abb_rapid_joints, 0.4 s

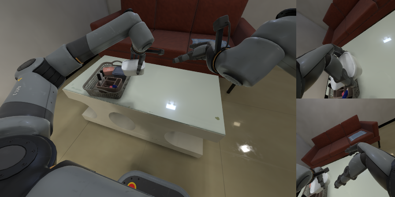R joints 66 63 -38 123 -131 65 -55, 548 14 351, 38 80 -47, 90 -44 0, 96, tips 17 -13 122, 29 106 124, 6 107 125, -18 107 121. L joints 66 62 -44 94 -136 95 -127, 638 245 210, 0 23 -97, -93 -37 -8, 88, tips 17 9 122, 28 -97 125, 6 -93 125, -17 -97 121. Torso joints 222. Camera 126 24 549, 64 20 -74, 30 -95 0
T_ROB_R: MoveAbsJ [66.1,63.1,-37.9,123.5,-131.3,65.5,-55.1], vmax, fine, tool0;
T_ROB_R: g_MoveTo 96.0;
T_ROB_R: Set_thumb [16.8,-12.7,121.9];
T_ROB_R: Set_index [29.1,105.9,123.5];
T_ROB_R: Set_middle [5.6,107.0,124.6];
T_ROB_R: Set_ring [-18.0,106.8,121.1];
T_ROB_L: MoveAbsJ [65.7,61.7,-44.4,93.6,-136.0,95.0,-127.4], vmax, fine, tool0;
T_ROB_L: g_MoveTo 88.1;
T_ROB_L: Set_thumb [16.8,9.3,122.4];
T_ROB_L: Set_index [28.2,-97.4,125.3];
T_ROB_L: Set_middle [5.6,-93.1,124.8];
T_ROB_L: Set_ring [-17.1,-97.4,121.3];
Set_torso [221.9];

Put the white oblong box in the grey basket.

T_ROB_R: MoveAbsJ [66.1,63.1,-38.0,123.5,-131.4,65.5,-55.1], vmax, fine, tool0;
T_ROB_L: MoveAbsJ [65.4,66.3,-40.9,84.9,-136.1,94.6,-128.4], vmax, fine, tool0;
T_ROB_L: g_MoveTo 73.4;
T_ROB_L: Set_thumb [19.2,-25.8,125.4];
T_ROB_L: Set_index [26.9,-78.4,127.4];
T_ROB_L: Set_middle [5.6,-82.2,123.9];
T_ROB_L: Set_ring [-17.1,-90.3,122.3];
